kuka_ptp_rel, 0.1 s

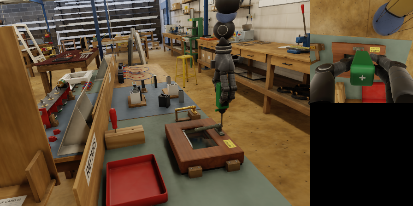R joints 124 51 -128 135 -69 8 58, 552 -289 184, 0 -1 -100, -35 94 -1, 35, tips 0 -28 175, 15 30 178, -15 30 178. Torso joints 802. Base. Camera 615 600 494, 23 -91 -35, -97 -21 -9

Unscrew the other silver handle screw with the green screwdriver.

PTP_REL {A1 -0.04, A2 -0.06, A3 0.04, A4 -0.04, A5 0.02, A6 0.01, A7 0.03}
GRIP(20.7)
